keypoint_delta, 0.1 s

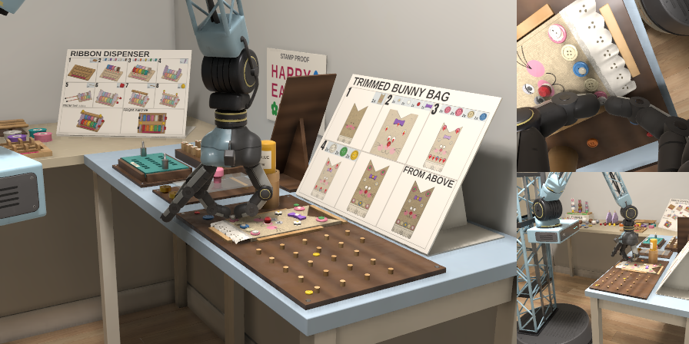R -51 407 1215, 0 100 1, -100 0 5, 5, tips 0 -16 158, 30 120 161, 0 12 160, -30 117 163. Base. Camera 426, 0 26 97, 100 0 0

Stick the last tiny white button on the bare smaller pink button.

R500503500496500500505500500t500501499i500500500m500498499r500500500 B500500500
